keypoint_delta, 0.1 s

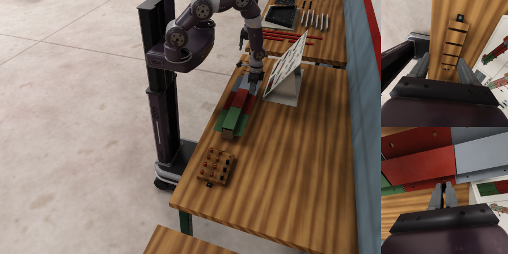R 307 856 1196, 1 100 0, 36 0 93, 12. L 335 822 1597, 0 100 0, 93 1 -36, 68. Base. Camera 1855, -2 68 73, 100 2 0

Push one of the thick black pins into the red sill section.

R502508499503500511495500489 L500500500500500500500500500
